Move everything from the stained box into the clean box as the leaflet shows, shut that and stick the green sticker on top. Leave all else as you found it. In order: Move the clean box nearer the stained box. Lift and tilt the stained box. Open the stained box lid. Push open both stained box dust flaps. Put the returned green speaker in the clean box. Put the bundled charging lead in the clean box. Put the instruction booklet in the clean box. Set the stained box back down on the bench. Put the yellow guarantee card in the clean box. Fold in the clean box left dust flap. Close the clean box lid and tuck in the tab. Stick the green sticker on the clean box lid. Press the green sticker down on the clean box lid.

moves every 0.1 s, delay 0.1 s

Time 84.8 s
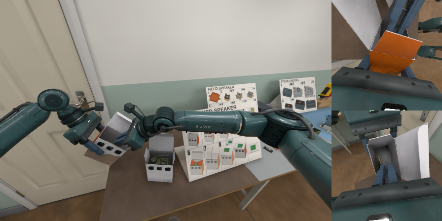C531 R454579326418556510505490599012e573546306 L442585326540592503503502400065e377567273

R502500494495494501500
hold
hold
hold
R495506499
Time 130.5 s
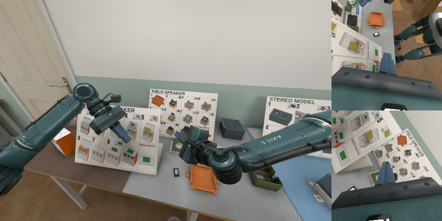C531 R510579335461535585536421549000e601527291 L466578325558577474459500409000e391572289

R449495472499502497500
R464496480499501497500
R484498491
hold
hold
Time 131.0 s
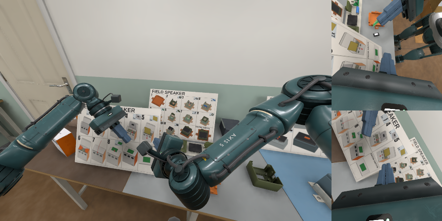C531 R492577326465538586534420549000e574524303 L466578325559577474459501409000e391572289

hold
hold
hold
B500501500
B500503500
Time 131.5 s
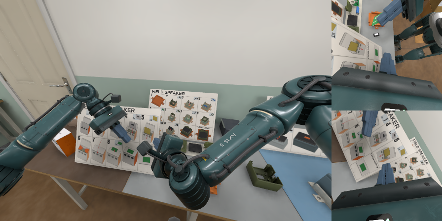C531 R492577326465538586534420549000e574524303 L466578325559577474459501409000e391572289

B500506500
B501509500
B501512499
B501514499
B501517500
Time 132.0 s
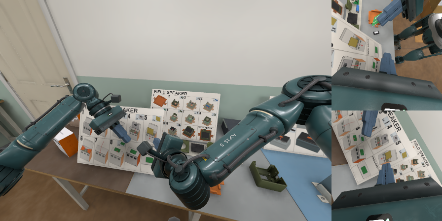C531 R492577326465538586534420549000e575524303 L466578325559577474459500409000e392572289

B501519500
B501522499
B501524499
B502526499
B502528499
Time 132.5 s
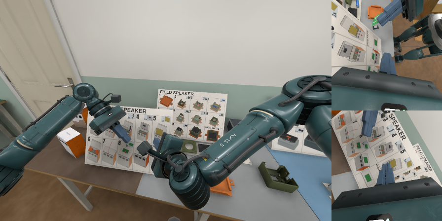C531 R492577326465538586534420549000e576524303 L466578325559577474459501409000e392572289

B502530499
B502532499
B502534499
B502535499
B502536499
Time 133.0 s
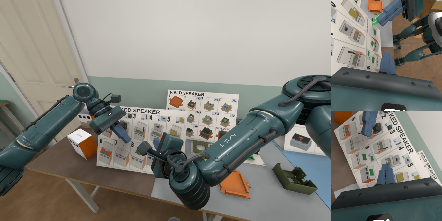C531 R492577326465538586534420549000e576524303 L466578325559577474459501409000e393572289

B502537499
B503539499
B503540499
B503540499
B502540499
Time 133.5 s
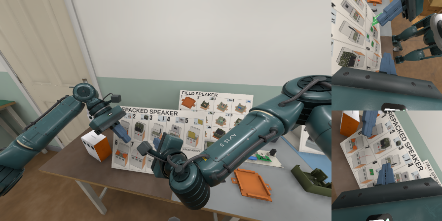C531 R492577326465538586534420549000e577524303 L466578325559577474459500409000e393572289

B502540499
B502541498
B503541498
B503540499
B502540499
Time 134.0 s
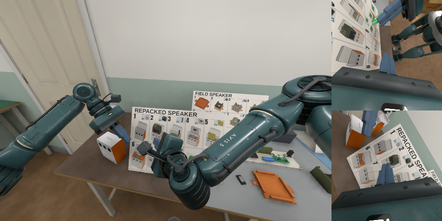C531 R492577326465538586534420549000e577524303 L466578325559577474459501409000e393572289

B502539499
B502538499
B503537499
B502536499
B502535499
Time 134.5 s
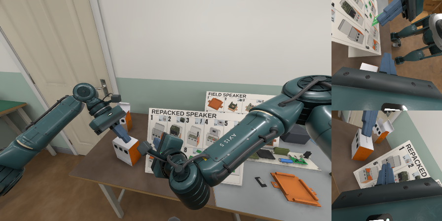C531 R492577326465538586534420549000e576524303 L466578325559577474459501409000e393572289

B502533499
B502531499
B502529499
B502528499
B502526499
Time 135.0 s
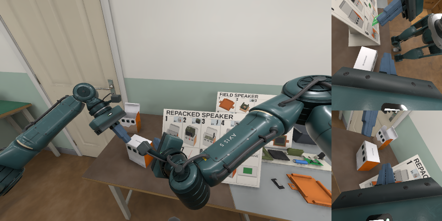C531 R492577326465538586534420549000e576524303 L466578325559577474459501409000e392572289

B501523499
B501520499
B501518500
B501516500
B501513500
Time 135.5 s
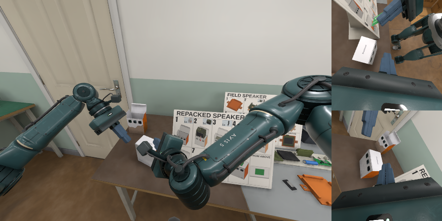C531 R492577326465538586534420549000e575524303 L466578325559577474459501409000e392572289

B501510499
B501508499
B500506500
hold
hold
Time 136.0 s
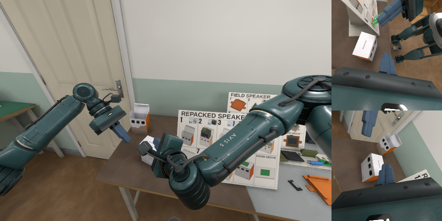C531 R492577326465538586534420549000e575524303 L466578325559577474459500409000e391572289

hold
hold
hold
hold
hold
R492507511 L510503517
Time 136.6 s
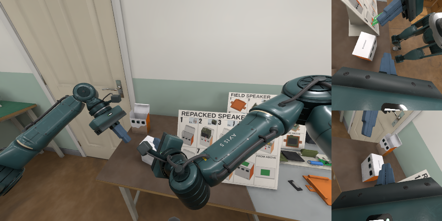C531 R492577326465538586534420549000e574524303 L466578325559577474459501409000e391572289

R484513521 L520505534
R482517526 L524507541
R482517526 L524507540500499500500
R482516525 L523506539500499500500
R483514522 L521506537
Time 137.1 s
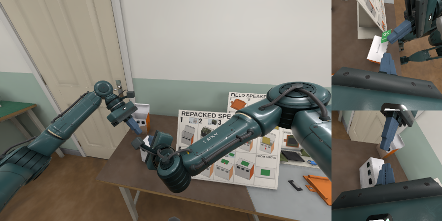C531 R485583336465538586534420549000e569529305 L475580341559577474459500409000e404571300

R489509514 L514504525
R496504505500499501500 L506502510
hold
R500500500
hold
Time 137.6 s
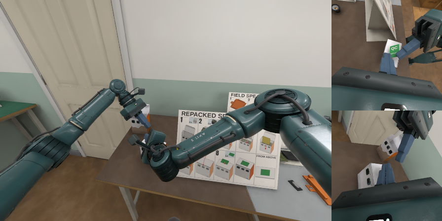C531 R480588342464538586534420549000e565533306 L481582351559577474459500409000e413568306

hold
R501504501499506500500
R502508502499513500500 L501501499
R501511501500515500500 L507506494501500503500
R501512501500513500500 L513512488502500506500
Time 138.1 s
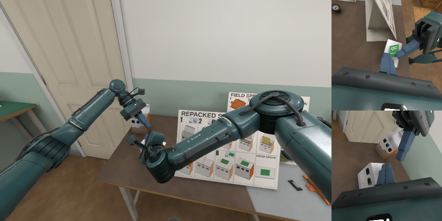C531 R480589343472538588538420547000e562534307 L481582351559577474460500409000e413568306

R502512501500508500500 L516515485503500507500
R501511501 L516516486503500507500
R500508500 L516516486503500507500
L515516486503500507500
L510515490
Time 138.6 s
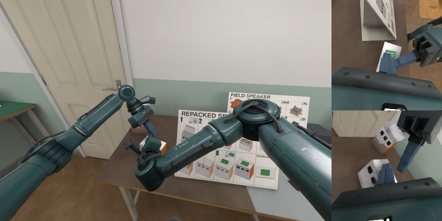C531 R481595343483538591544420541000e555540308 L489590344549584478460500409000e414571305

L504514495
L501513498500500500500
L500511499
L500507499
hold
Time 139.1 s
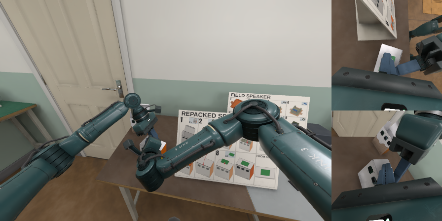C531 R481595343483538591544420541000e555540308 L492597341546586480460500408000e415575304

L500503500
hold
hold
R500499501500500500510
R501499501500500500507
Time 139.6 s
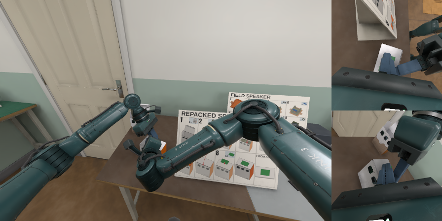C531 R481595343483538591544420541000e555540308 L491597341546586480460501408000e415575304

hold
R499499500
R496497498
R492493495
R491491493
